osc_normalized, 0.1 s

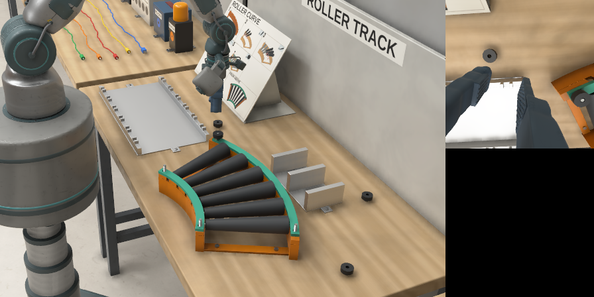R 515 -161 957, -2 0 -100, -59 -81 2, 42. Base. Camera -552 -1433 1838, 56 64 -52, 77 -64 3

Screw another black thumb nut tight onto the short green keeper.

[0.068, 0.054, -0.054, -0.001, -0.004, 0.030, 0.06, 0.000, 0.000, 0.000]
